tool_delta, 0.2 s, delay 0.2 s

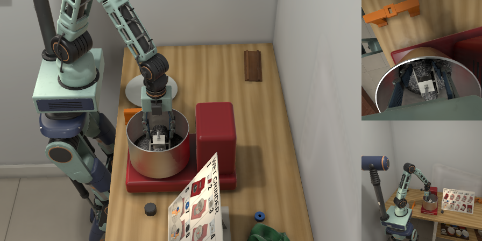R -111 1326 1277, 0 100 0, 100 0 1, 64. Base. Camera 1453, -2 71 71, 100 3 0

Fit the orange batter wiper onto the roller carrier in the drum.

R500500480500500500500 B500500500
